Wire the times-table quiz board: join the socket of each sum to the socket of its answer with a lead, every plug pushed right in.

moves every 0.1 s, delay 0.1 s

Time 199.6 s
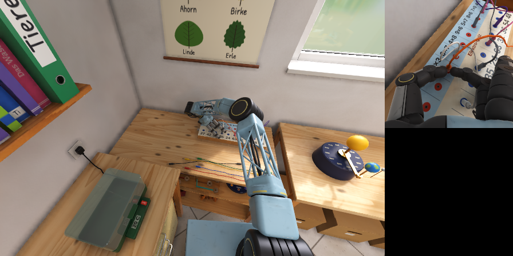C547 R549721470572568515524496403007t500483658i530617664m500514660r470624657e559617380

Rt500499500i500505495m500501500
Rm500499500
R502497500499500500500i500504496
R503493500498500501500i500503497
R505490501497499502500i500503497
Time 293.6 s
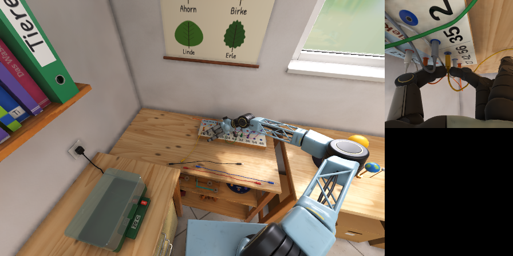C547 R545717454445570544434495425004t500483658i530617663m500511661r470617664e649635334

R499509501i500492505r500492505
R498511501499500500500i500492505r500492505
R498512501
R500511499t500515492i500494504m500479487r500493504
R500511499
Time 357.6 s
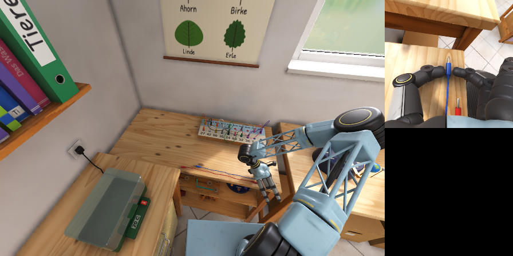C547 R620734355565570471475485404014t500480658i530622659m500517660r470625657e640598337

R500499500t500504500m500495500
Rt500503500m500495500
Rt500504500m500495500
Rt500501499m500496498r500500501
R500501500t500507495i500499500m500488492r500495505
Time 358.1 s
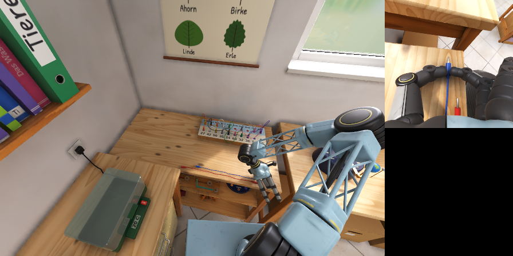C547 R620734355565570471475484405005t500484658i530622659m500512661r470625657e640597337

Rt500512492i500496504m500480486r500493506
Rt500514491i500493506m500478484r500491508
Rt500515491i500493505m500476484r500492506
Ri500493505r500492506
Ri500493504r500492506
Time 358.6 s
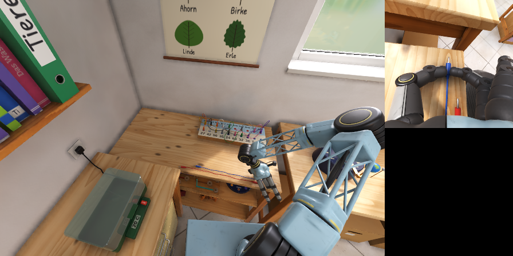C547 R620734355565570471475484404005t500484658i530613667m500512660r470614665e640598337

Ri500493504r500492505
Ri500493504r500495503
Ri500492505
R500494500i500493504r500496502
R500485500
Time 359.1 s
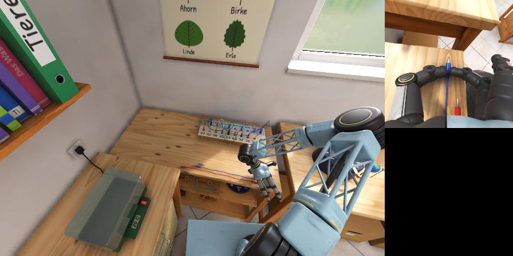C547 R620734355565570471475484405005t500484658i530602673m500512660r470606671e640597337

R500472504503499502500t500515490r500495502e501475486
R499463511506498504500i500498501r500495502e505464476
R499461523510500507500r500495502e506461470
R499466537513502510500r500495502e509468467
R499475546514504514500e515480465
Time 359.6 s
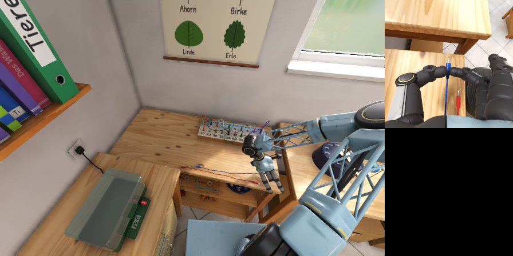C547 R619718363560577480476493403004t500484659i530598675m500511660r470598675e641584328

R499483548514506518500e520492465
R499490547514507521500e525503465
R499494546515507523500e529512464
R500497544515507524500e531522464
R501498543514507525500e532531465
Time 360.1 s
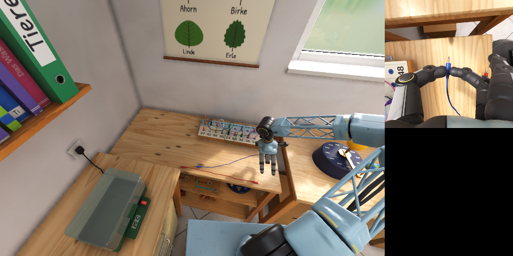C547 R618711387529596496465507407004t500484659i530598676m500511660r470595676e651581311

R500500542514507526500e533540465
R500501542515507527500
R500502540515507527500
R500502540514506527500
R500503540514506526500e518552480
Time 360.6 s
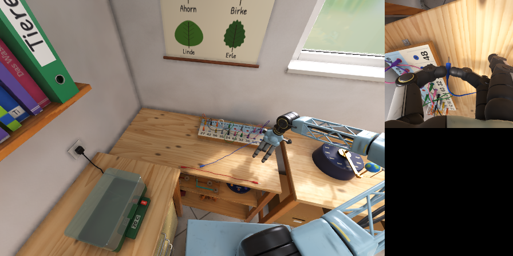C547 R617711407490598516450509414004t500484659i530598676m500511660r470595676e665601296

R500503541515506526500e512546487
R499504541514506524500e508548494
R499505540512506521500
R500509534510505517500
R500511525507504512500
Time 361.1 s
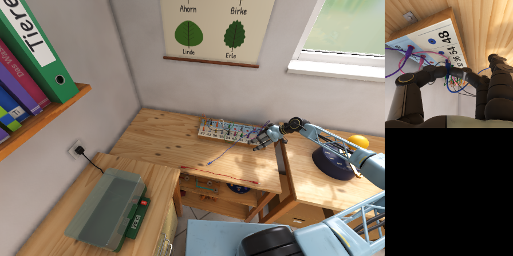C547 R616711430453578541438504422004t500484659i530598676m500511660r470595676e671626291

R500510515504503507500
hold
R499502501
hold
hold
